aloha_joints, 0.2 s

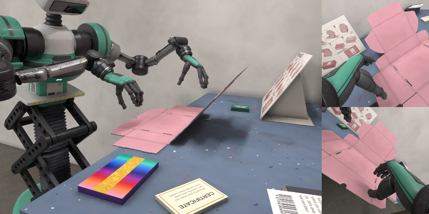R joints 81 29 -83 126 21 -85 75, 471 54 859, 27 8 -96, 91 29 28, 50, tips 15 14 124, 21 79 126, 4 79 125, -12 80 122, -27 82 109. L joints 29 62 3 107 70 -75 24, 546 361 905, 2 -30 -96, -100 -5 -1, 96, tips 15 13 123, 21 -106 124, 4 -106 126, -12 -107 122, -28 -104 102. Torso joints 168. Base. Camera 1110 -617 1089, -58 77 -25, 80 60 1
[0.501, 1.080, 0.051, 1.870, 1.218, -1.312, 0.421, 1.00, 0.015, 0.013, 0.123, 0.021, -0.106, 0.124, 0.004, -0.106, 0.126, -0.012, -0.107, 0.122, -0.028, -0.104, 0.102, 1.413, 0.499, -1.445, 2.194, 0.358, -1.476, 1.318, 0.52, 0.015, 0.014, 0.124, 0.021, 0.079, 0.126, 0.004, 0.079, 0.125, -0.012, 0.080, 0.122, -0.027, 0.082, 0.109, 0.168, 0.000, 0.000, 0.000]

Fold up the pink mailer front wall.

[0.510, 1.077, 0.042, 1.867, 1.224, -1.311, 0.404, 1.00, 0.015, 0.011, 0.124, 0.021, -0.106, 0.124, 0.004, -0.105, 0.126, -0.013, -0.106, 0.122, -0.028, -0.104, 0.102, 1.409, 0.500, -1.451, 2.200, 0.342, -1.475, 1.325, 0.52, 0.015, 0.014, 0.125, 0.021, 0.079, 0.126, 0.004, 0.080, 0.126, -0.012, 0.080, 0.122, -0.027, 0.082, 0.109, 0.168, 0.000, 0.000, 0.000]
